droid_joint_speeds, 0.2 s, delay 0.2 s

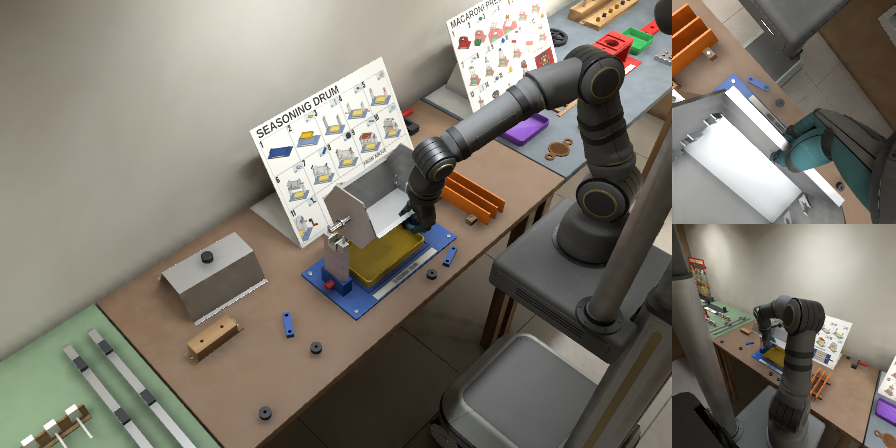R joints -10 17 52 106 -26 61 -108, 335 296 169, 73 -1 -68, -68 -1 -73, 0, tips 13 33 104, 20 43 106, 4 44 106. Torso joints 519. Base. Camera -240 1039 1116, 50 -48 -72, -69 -72 -1

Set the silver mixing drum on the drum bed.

[-0.05, 0.09, -0.05, 0.04, -0.10, -0.09, 0.08, 1.00, 0.000, 0.000, 0.000, 0.000, 0.000, 0.000, 0.000, 0.000, 0.000, 0.000, 0.000, 0.000, 0.00]
